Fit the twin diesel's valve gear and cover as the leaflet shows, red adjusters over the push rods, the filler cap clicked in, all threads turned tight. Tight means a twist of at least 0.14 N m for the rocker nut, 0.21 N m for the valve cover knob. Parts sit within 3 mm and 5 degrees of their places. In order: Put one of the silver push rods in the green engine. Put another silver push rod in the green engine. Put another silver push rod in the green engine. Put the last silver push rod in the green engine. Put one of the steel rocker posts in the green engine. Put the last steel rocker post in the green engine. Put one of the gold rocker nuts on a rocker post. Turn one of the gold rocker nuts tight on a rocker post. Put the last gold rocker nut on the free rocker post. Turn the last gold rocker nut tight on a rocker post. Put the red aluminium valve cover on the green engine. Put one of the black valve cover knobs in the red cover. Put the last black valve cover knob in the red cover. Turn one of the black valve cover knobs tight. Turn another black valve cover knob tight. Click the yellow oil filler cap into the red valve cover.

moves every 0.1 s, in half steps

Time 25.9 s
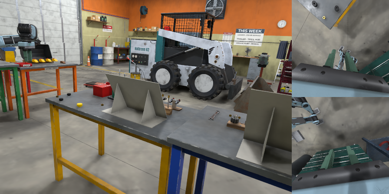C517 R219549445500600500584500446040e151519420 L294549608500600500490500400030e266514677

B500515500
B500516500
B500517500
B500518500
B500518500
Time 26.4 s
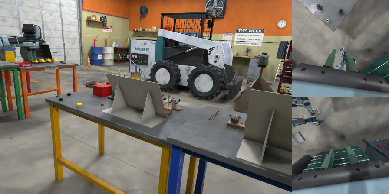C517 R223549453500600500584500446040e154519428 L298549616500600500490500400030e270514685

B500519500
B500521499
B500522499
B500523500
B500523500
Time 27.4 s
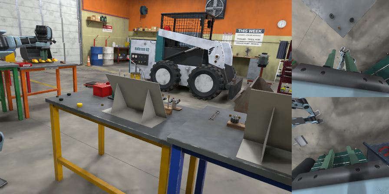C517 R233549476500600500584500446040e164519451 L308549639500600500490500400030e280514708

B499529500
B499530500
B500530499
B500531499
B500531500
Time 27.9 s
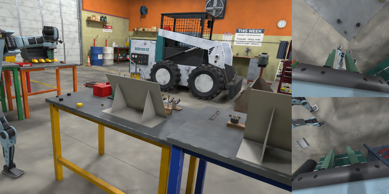C517 R239549490500600500584500446040e170519466 L315549653500600500490500401030e287514722

B500532500
B500533500
B500534499
B500534499
B500535500
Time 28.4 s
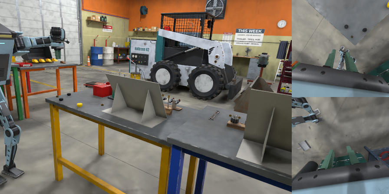C517 R247549507500600500584500445040e178519482 L323549670500600500490500401030e295514738

B500535500
B500536500
B500537499
B500537499
B500538499
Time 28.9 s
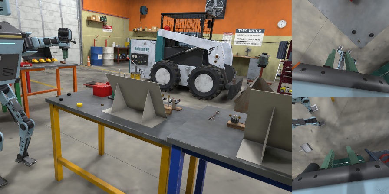C517 R255549524500600500584500445040e186519500 L331549687500600500490500401030e303514756

B499538500
B499538500
B500539500
B500539499
B500539499
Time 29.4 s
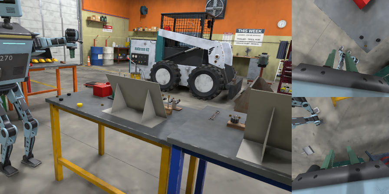C517 R263549544500600500584500445040e194519519 L340549706500600500490500401030e312514775

B500540499
B500541500
B500541500
B500541500
B500541499
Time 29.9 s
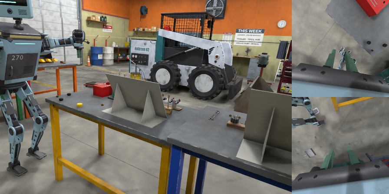C517 R272549564500600500584500445040e203519539 L349549726500600500489500401030e321514795

B500541499
B500541499
B500542500
B500542500
B499542500
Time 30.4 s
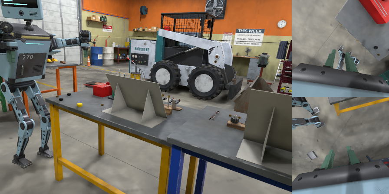C517 R282549584500600500583500445040e213519560 L359549746500600500489500401030e331514815

B499541499
B500541499
B500542499
B500543500
B500542500
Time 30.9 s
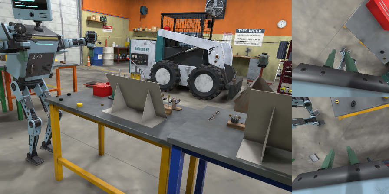C517 R291549604500600500583500445040e222519581 L368549766500600500489500401030e341514836

B500542499
B500541499
B500542499
B500541500
B500541500
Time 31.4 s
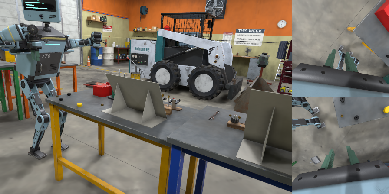C517 R300549625500600500583500445040e231519601 L378549787500600500489500401030e351514856

B500541500
B500541499
B500541499
B499540499
B499539500
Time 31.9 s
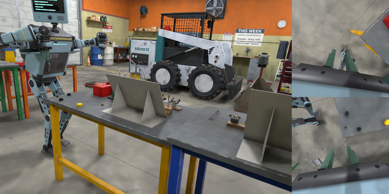C517 R309549645500600500583500444040e240519621 L388549807500600500488500401030e361514876

B500539500
B500539500
B500539499
B500539499
B500538499
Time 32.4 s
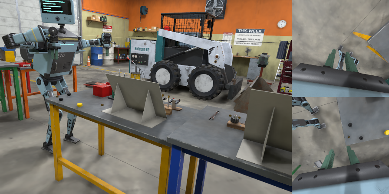C517 R318549664500600500583500444040e249519640 L397549825500600500488500401030e370514895

B500537500
B500536500
B500536500
B500536499
B500535499
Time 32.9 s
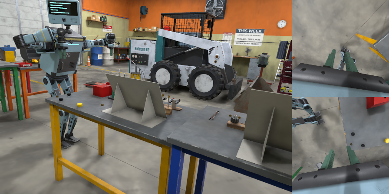C517 R327549681500600500583500444040e257519658 L405549843500600500488500401030e379514913

B500534500
B500534500
B500534499
B499533499
B499532500
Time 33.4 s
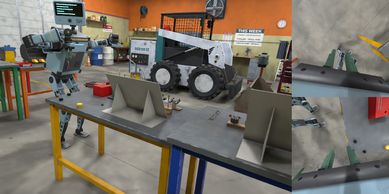C517 R334549698500600500583500444040e265519675 L413549860500600500488500401030e387514929

B500531500
B500530500
B500529499
B500529499
B500528500
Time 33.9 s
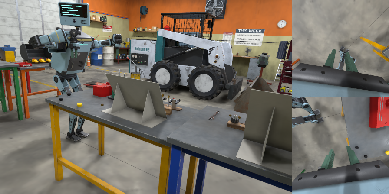C517 R341549713500600500583500444040e272519690 L420549874500600500488500401030e394514944

B500527500
B500527500
B500526500
B500525500
B500524499
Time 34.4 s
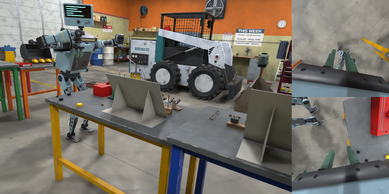C517 R347549726500600500583500444040e278519703 L427549887500600500488500401030e400514956

B500523499
B500522500
B500521500
B500520500
B500519500
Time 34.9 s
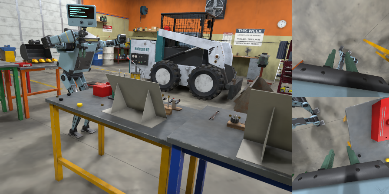C517 R352549736500600500583500444040e283519713 L432549897500600500488500401030e406514967

B500518500
B500517499
B500516499
B500516500
B500515500
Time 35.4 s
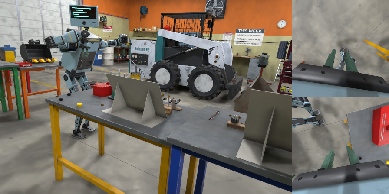C517 R356549744500600500583500444040e287519722 L436549905500600500488500401030e410514975

B500513500
B499512500
B499511500
B500510500
B500509500
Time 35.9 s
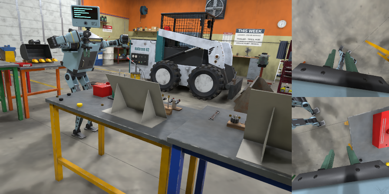C517 R359549750500600500583500444040e289519727 L438549911500600500488500401030e412514981

B500508500
B500507500
B500506500
B500505500
B500504500
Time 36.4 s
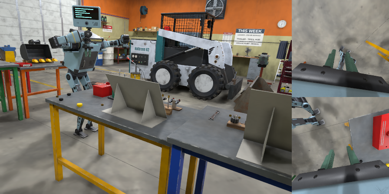C517 R360549754500600500583500444040e291519731 L440549915500600500488500401030e414514984

R500500500
B500501500
hold
B502502499
B506504498
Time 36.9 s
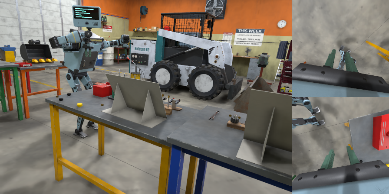C517 R361549754500600500582500443040e292519731 L441549915500600500487500401030e415514985

B509505497
B512507496
B515509495
B518511494
B522513494
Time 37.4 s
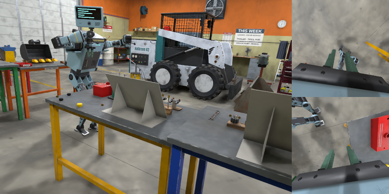C517 R367549754500600500582500442040e297519732 L449549914500600500486500401030e425514984

L502502501 B525516493
B528517491
B531518490
B534520489
B536522489
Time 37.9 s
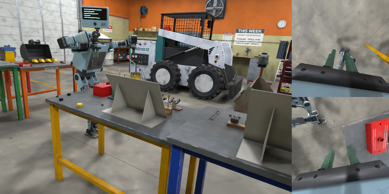C517 R381549754500600500580500439040e311519734 L469549911500600500482500402030e446514981

B539524488
B542525487
B544526486
B547528486
B549530485
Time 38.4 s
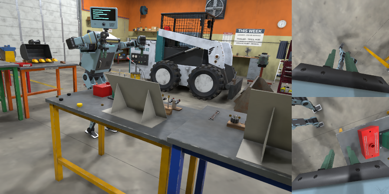C517 R402549753500600500576500436040e331519737 L497549905500600500478500403030e478514977

B551530484
B553531483
B556533483
B557534482
B559535482
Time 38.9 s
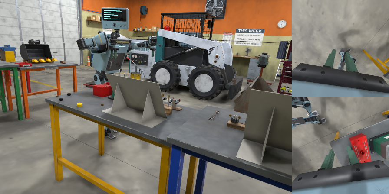C517 R428549749500600500572500431040e356519738 L533549895500600500471500404030e519514968

B560535482
B561536481
B562537480
B564538480
B564538480
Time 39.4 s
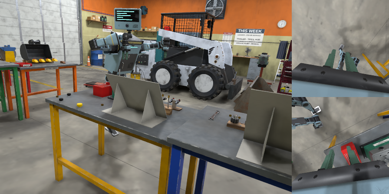C517 R457549744500600500567500426040e385519738 L573549882500600500465500407030e564514956

B565538480
B565538480
B566539480
B566539480
B566539480
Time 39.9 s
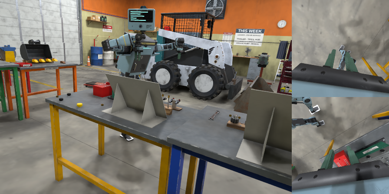C517 R488549736500600500561500421040e415519735 L614549864500600500458500409030e610514939

B566538479
B565538479
B564538480
B564538481
B563537481
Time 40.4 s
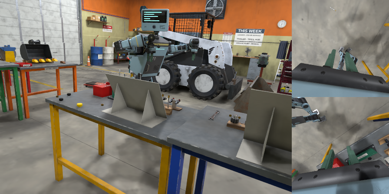C517 R518549725500600500555500416040e445519730 L653549844500600500451500413030e655514918

B562536481
B561536481
B560536481
B558535482
B556533482
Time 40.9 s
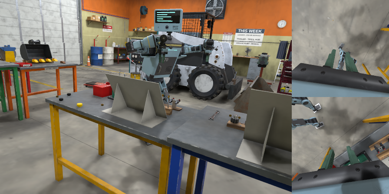C517 R545549714500600500549500413040e472519724 L688549822500600500445500417030e695514896

B555532483
B553531484
B550530485
B548529485
B546527485
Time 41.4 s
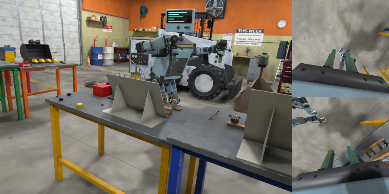C517 R567549702500600500543500410040e496519717 L717549802500600500440500420030e729514875

B543525486
B540524488
B538523489
B535521489
B532520489
